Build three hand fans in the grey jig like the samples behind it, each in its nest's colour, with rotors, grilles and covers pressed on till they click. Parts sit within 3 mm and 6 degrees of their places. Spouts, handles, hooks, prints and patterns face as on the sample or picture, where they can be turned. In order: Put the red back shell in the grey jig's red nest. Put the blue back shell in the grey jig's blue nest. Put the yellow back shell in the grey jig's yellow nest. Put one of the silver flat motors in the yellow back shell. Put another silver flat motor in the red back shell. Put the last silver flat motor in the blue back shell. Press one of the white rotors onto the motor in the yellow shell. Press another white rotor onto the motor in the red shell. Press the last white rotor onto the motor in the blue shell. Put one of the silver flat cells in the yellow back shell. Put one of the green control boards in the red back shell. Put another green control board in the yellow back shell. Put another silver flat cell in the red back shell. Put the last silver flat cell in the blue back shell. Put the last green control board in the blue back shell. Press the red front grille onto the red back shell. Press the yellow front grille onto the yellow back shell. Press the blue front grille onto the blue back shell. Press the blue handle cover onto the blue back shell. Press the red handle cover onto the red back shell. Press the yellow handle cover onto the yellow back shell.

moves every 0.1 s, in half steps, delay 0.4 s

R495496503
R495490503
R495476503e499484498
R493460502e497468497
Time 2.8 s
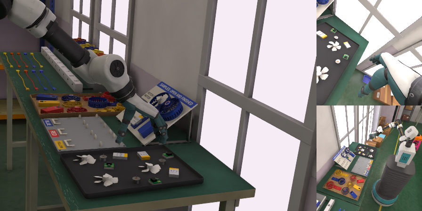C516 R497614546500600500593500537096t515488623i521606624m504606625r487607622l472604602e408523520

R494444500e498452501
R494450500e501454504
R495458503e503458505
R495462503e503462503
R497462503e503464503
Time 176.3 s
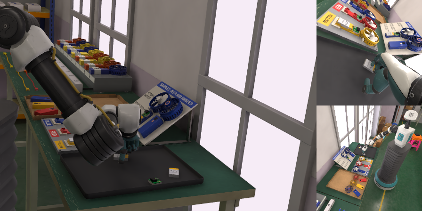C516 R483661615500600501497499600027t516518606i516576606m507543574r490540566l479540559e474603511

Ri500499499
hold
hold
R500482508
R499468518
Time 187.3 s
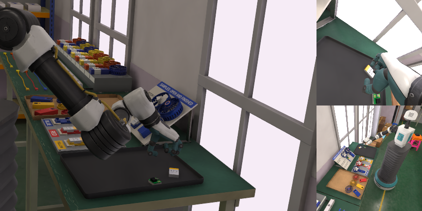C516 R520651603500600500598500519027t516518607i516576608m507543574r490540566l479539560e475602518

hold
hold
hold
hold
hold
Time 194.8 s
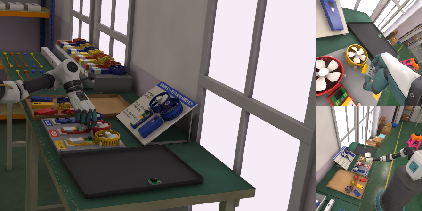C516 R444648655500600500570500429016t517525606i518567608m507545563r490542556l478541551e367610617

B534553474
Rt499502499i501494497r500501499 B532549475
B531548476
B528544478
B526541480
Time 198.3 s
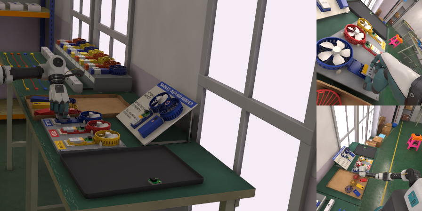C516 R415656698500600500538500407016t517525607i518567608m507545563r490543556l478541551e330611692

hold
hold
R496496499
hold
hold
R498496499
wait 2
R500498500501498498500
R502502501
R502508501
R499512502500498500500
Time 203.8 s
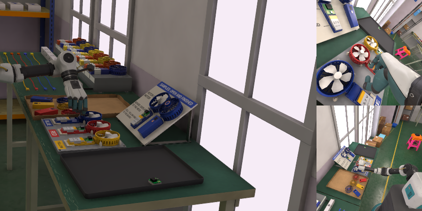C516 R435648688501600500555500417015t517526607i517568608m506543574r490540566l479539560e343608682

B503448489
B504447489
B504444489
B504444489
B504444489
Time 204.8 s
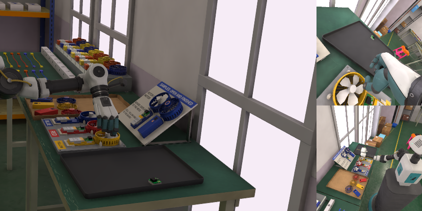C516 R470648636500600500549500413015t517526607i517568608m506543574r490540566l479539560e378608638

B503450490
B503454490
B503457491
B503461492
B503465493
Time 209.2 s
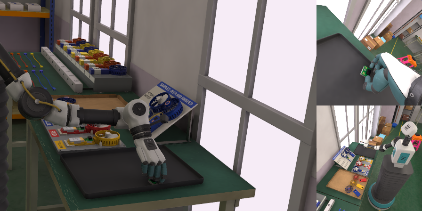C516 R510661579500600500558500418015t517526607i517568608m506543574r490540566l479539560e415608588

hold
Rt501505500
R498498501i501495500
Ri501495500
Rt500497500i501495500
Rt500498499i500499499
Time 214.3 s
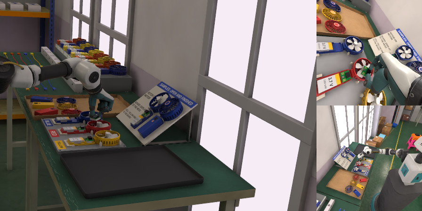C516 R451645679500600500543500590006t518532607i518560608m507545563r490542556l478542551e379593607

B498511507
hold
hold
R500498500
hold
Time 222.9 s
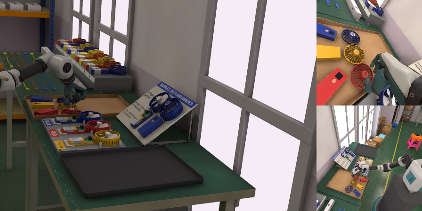C516 R420652733501600500546500589022t517521607i517572608m507544574r490540566l479539559e350615659

R496520499
R496510499
R498502499
hold
hold
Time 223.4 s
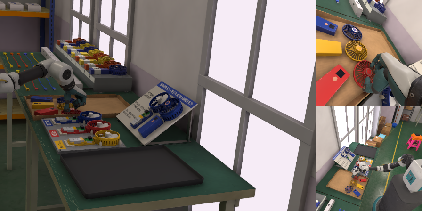C516 R420659732500600500546500589022t517521607i517572608m507544574r490540566l479539559e349616660

Rt501505500i501495500
hold
hold
Ri500496501
Rt500502500i500496501
Rt499497500i500495500
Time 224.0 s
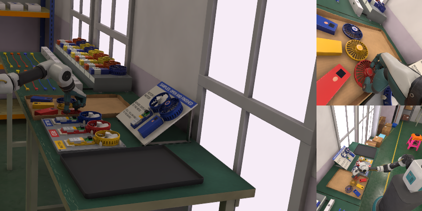C516 R420660733500600500546499589019t517523607i517570607m507544574r490540566l479539559e348616660

Ri500495500
R496500499t500500499i500499500
Rt501505499i501498499m500500498r500500499l500500499
Rt501507498i501496498m500500497r500500497l501500497
Rt501506499i501495498
Rt500506499i500494498m500500497r500500497
R498486499i501494498m500500497r500500497l501501498
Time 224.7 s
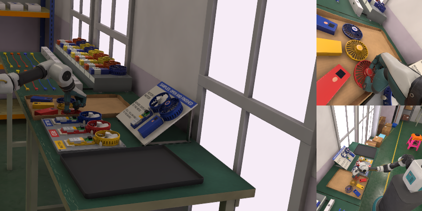C516 R420660733500600500546499589014t517525606i518563608m507544574r490540566l479539559e348616660

R498466499498500501500m500500497l501500498
R509444490498502501500i501493497m500500497r500500497l500500498
R523430469500506500500m500500497r500500497l500500498
R537436446500510500500
R546452428500510500500m500500497r500501497l500501498
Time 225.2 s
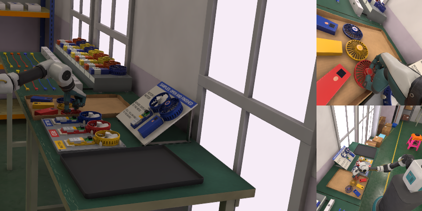C516 R420659732500600500546500589011t517528607i518564608m507544570r490540562l479540556e348616660

R553466419500510500500
R556476414500510500500
R556482414500512500500m500501498r499501499l500501499
R556482416500510500500
R555484417500510500500
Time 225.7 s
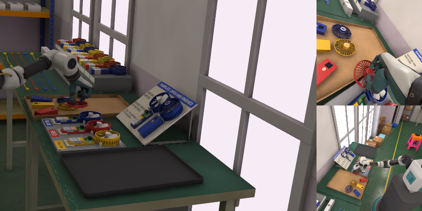C516 R428646720500600499552501585011t517529607i518564608m507544565r491541558l479540553e357610649

R556488416501510498500r500501499l500501499
R554496415501510498500
R553506417500512500500
R543518433500510500500
R528528458498508499500
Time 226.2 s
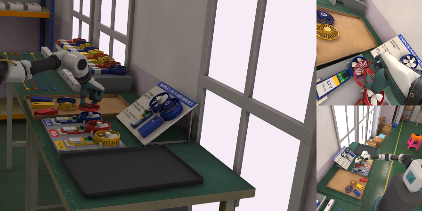C516 R445642696500600500560501580011t517529607i518564608m507545563r490542556l478541551e367593628

R513526481498506499500
R502512494
hold
R496496501
hold
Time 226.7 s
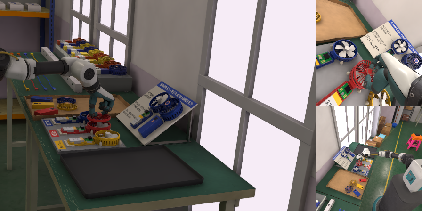C516 R455647681499600499566501575011t517529607i518564608m507545563r490542556l478542551e369589625

hold
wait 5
R497496503
hold
hold
hold
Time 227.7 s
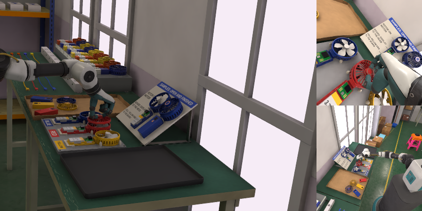C516 R455648681499600499567501574011t517529607i518564608m507545563r490542556l478542551e369590626

R496496501502500499500
R496500501
R496506499
R498512501
R498512501
R498510501
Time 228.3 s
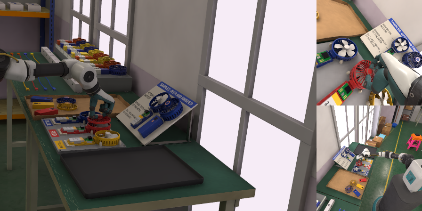C516 R455648681500600500567500574011t517529607i518564608m507545563r490542556l478542551e369590626

hold
hold
R498506501
R498512501
R496520501
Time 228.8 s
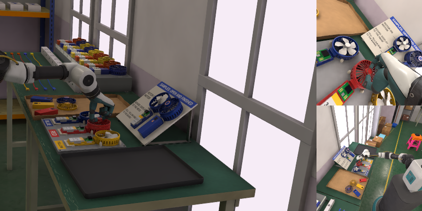C516 R455651681500600500567500574011t517529607i518564608m507545563r490542556l478542551e368592627

R496526499500500500500
R498532499
R498536499
R498538501
R498536501
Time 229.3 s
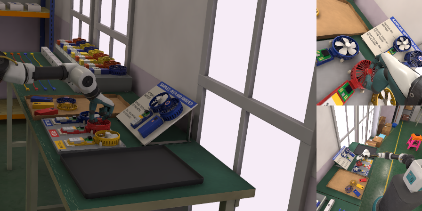C516 R455652681501600501567499574011t517529606i518564607m507545563r490542556l478542551e368592628

R498526499
R498516499
R498506501
R496498501
R496498501
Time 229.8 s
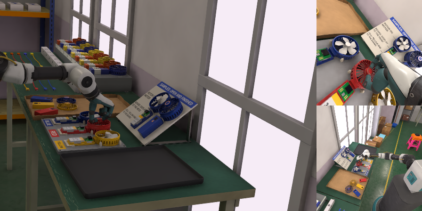C516 R455652681502600501567498575011t517529605i518564606m507545563r490542556l478542551e368593630

hold
hold
R498496501t500504498i501495498
R498494501t500501499i500498499
Rt500499500i500501500
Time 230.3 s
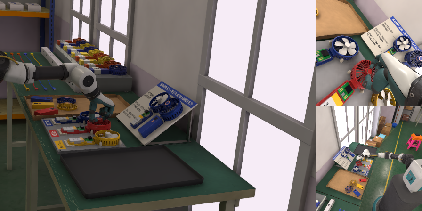C516 R456651681500600501567499574011t517529606i518564607m507545563r490542556l478542551e368592628

Rt500496501i500503500
Rt499494501i499505500
Rt499494501i499506500m500499505r500500503l500498504
Rt500497499m500498507r500499504l500499503
Rt500500499i500502500m500498508r500498507l501498506
R497486503t500499499i500501500m500500506r500500504l500500503
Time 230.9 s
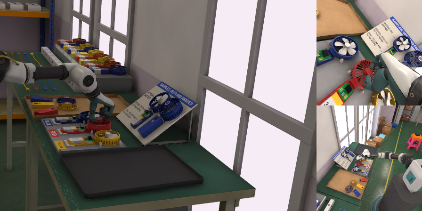C516 R456651681500600500567499574014t517526607i518566608m507545563r490542556l478542551e368592628

R494466509t500499500i500501500m500501504r500500504l500500503
R480460528498502499500r500500502l500500502
R459470559m500500502r500500502
R444486584499504502500r500500502
R442494594r500500502l501500501
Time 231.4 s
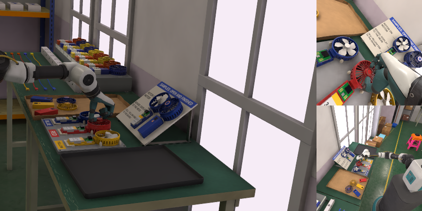C516 R455650682500600500567499574020t517522606i517571608m507543572r490541562l478540556e368592627

R441500596500504500500
R439504597r500499501
R439504596500502500500l500499501
R442504594500502500500
R440504594
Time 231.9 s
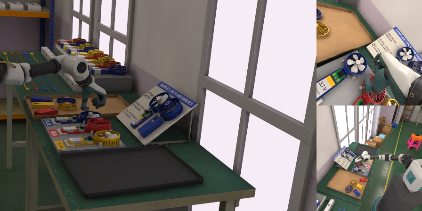C516 R444645699500600500569500573022t517521607i517572608m507543574r490541565l479540558e365597631

R439504596500502500500
R440504594500502500500
R440504594500504500500
R440508592
R443510588500502500500
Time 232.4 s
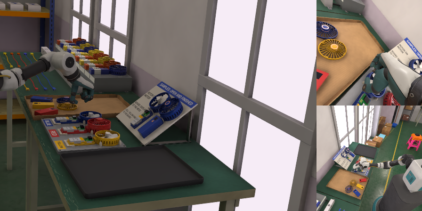C516 R429647724500600500570500571022t517521607i517572608m507543574r490540566l478539560e355612652

R450514578500502500500
R462518556
R477516533501502498500
hold
hold
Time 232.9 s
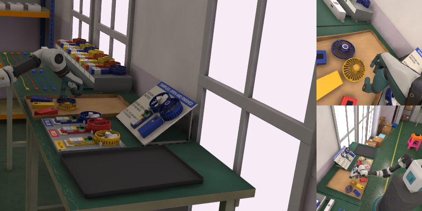C516 R414649748500600500572500569022t517521607i517572608m507543574r490540566l478539560e341618677

hold
hold
hold
hold
hold
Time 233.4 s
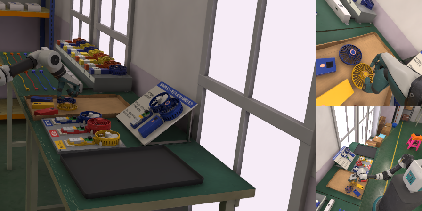C516 R410652754500600500573500569022t517521607i517572608m507543574r490540566l478539560e335618684

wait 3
R499508498500502500500
R499520496
R499526496500502500500
R499524498
R498522499
R498520499
hold
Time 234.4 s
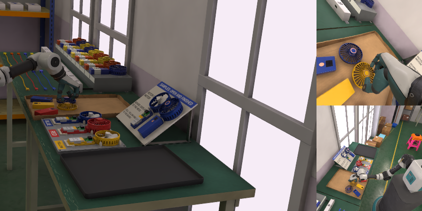C516 R411655753500600500573500568022t517521607i517572608m507543574r490540566l478539560e335618684

hold
R496500499
hold
hold
Rt500505500i500495501
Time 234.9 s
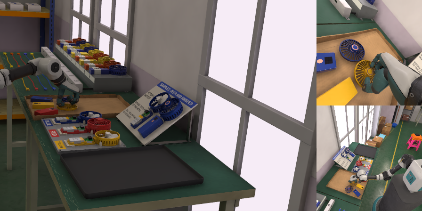C516 R411660753500600500574500568021t517521607i517572607m507543574r490540566l478539560e335619683

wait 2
Ri501495500
Rt501502500i501495500
Rt500497500
hold
Rt500501499m500500499
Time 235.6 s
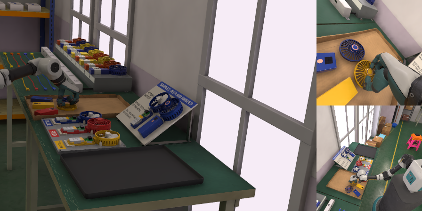C516 R411660753500600500574499568015t517526607i517567608m507543574r490540566l478539560e334619683

Rt500505499i500497499m500500497r500500497l501500498
Rt501507498i501496498
R496486499m500500497r500500497l501500497
R499464498t501506498i501494498m500500497r500500497l501500497
R511442482500504500500t500504499m500500497r500500497
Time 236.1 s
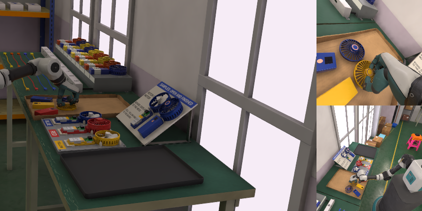C516 R411660753500600500574500568013t517525606i518563607m507543574r490540566l478539560e334619683

R525430455500508500500t499502499i500495498m500500497r500500497l500500498
R536438429500508500500t499501499i500496498m500500497r500500497l500501498
R544454412500508500500r500501498
R548470405499508502500m500501498l500501499
R550480406499508502500m500501500r499502500
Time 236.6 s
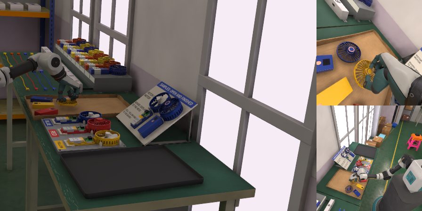C516 R412653751500600500575500566010t518528607i518563608m507543569r490540561l479539555e336618682

R551484404500508500500
R551486404500508500500
R549486401500506500500
R551488402500506500500
R551490402498508499500
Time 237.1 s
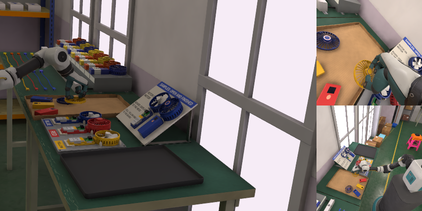C516 R425644728499600500580501561011t517528607i518563608m507544566r490541559l479540553e348617663

R551492404498508499500
R551490404500508500500
R551490404500506500500
R551492404501506498500
R551492404501508498500
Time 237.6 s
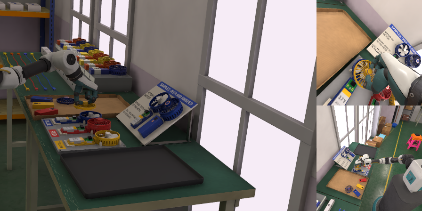C516 R439642702499600500583501555011t517528607i518563608m507544567r490542559l479540554e360605636

R551494404500508500500
R551496404500508500500
R549504403500508500500
R548512407498510499500i501495498
R539522424498510499500t500502499m500500499r500500499
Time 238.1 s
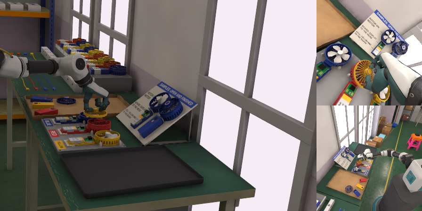C516 R453641677500600500587500550011t517528607i518563608m507544567r490542559l479540554e367585617

R523530452t499503499i501494498m500500498r500501498l500501499
R511526476501504498500t499504498i501493497m500500497l500501498
Rt500504498r500501498
R496500499t500502498i501494497
R495496503498500499500t500501499i501496499
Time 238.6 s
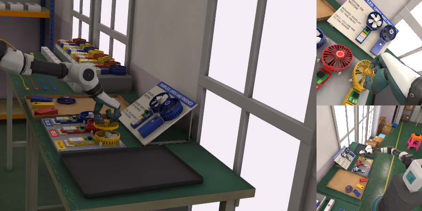C516 R465645655499600500590501543011t517528607i518563608m507544566r490542559l479540553e370577614

Ri501496498m500500502r500499501l501500501
hold
Rr500499502l501499502
hold
hold
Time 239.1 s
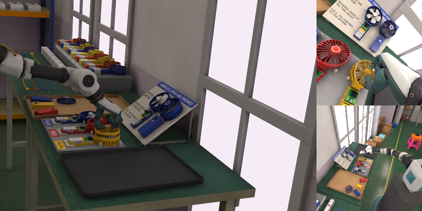C516 R466648653500600500591500542011t517528607i518563608m507544564r490543557l478541552e370581617

hold
hold
R496494501
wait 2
R495496503
hold
R496496501
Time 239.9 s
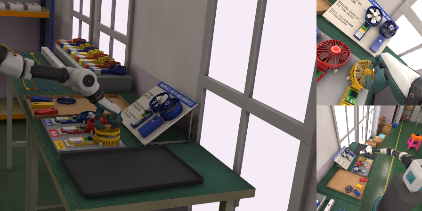C516 R466648653500600500591500542011t517528607i518563608m507544566r490542559l479540554e370581617

R498496501
R499498504500504500500
R498502506
R499508504
R498512501
R496512501
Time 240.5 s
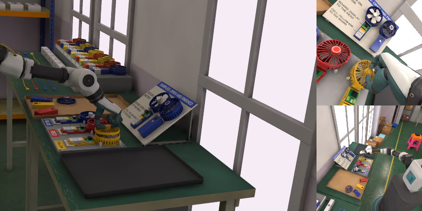C516 R466648653500600500591500542011t517528607i518563608m507544566r490542559l479540554e370581617

R496506501
hold
Ri501495499m500500501
R498500501t500502498i501494498m499500500r500501499
Rt500503498m500500499r500501498l500501499
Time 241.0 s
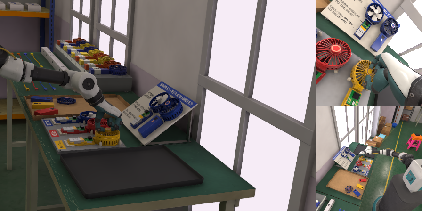C516 R467651653500600500591500541011t517528607i518563608m507544566r490542559l479540554e369584619

Rt500504498m500500498l500501498
R496500501t500505498i501493498m500500497r500501498
R496506501i501493497
R496514501r500501499
R496520501
R496526501
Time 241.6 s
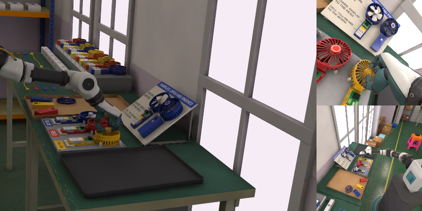C516 R467651653500600500591500541011t517528607i518563608m506544565r490542558l479541553e369585620

R496534501
R496538501
R496540501
R498538501
R498528501
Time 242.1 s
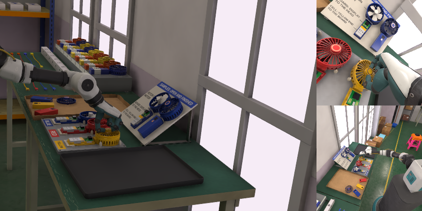C516 R467652653501600500591499541011t517529606i518564607m506544563r490543557l478541552e369586621

R496516501
R496508501
R496500501
R496500501
R495500503
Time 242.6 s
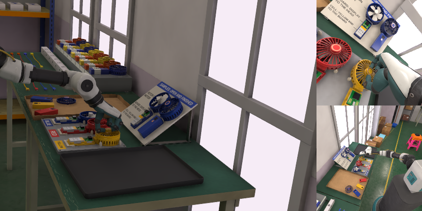C516 R467652653501600500591499541011t517529605i518564606m506544563r490543557l478541552e370587623

hold
hold
R496498501t501502499i501496499
R496494501t500499500i500499500
Rt500497500i500502500
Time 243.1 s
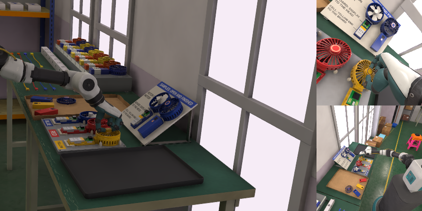C516 R467651653500600500591500541011t517529606i518564607m506544563r490543557l478541552e369585620

Rt499495500i499504500
Rt499494501i499506500m500499503r500499502l500499502
Rt500497500i499506500m500500506r500497504l500499504
Rm500498507r500499503l500499503
R497484505t501499499i500503500m500500506r500497504l501498503
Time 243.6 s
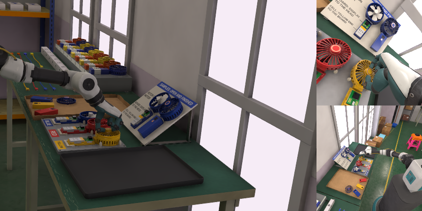C516 R467651653500600500591500541013t517527607i518565608m506544563r490543557l478541552e369585620

R493466511501496498500i500501500m500500505r500498504l501498503
R481458532501490498500t500499500m500501504
R463468567500484500500
R450482594500482500500r500500502l500500501
R445492605500482500500l500500501
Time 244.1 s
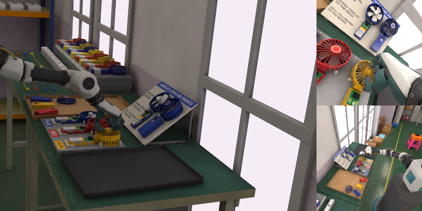C516 R467650654500600500591500541020t517522606i517572608m506543571r490540561l479539556e369584619

R447498604500484500500r500501501
R447500606500484500500r500501501l500501501
R446502608500484500500
R446502608500486500500l500501501
R447502606500486500500
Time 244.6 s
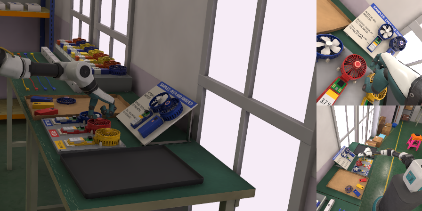C516 R457645673501600500585499553022t517522607i517572608m506544574r490539565l479538558e368584617

R447502606500486500500
R447502604500486500500
R447502604500486500500
R447500604500486500500
R447500604500488500500
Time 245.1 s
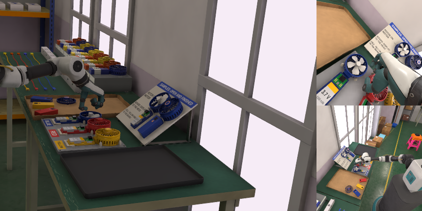C516 R443646701501600500577499564022t516522607i517572608m506544574r490540566l478539559e363601632

R447502604500488500500
R445502603500486500500
R445502603500486500500
R447502604500486500500
R448502602500486500500
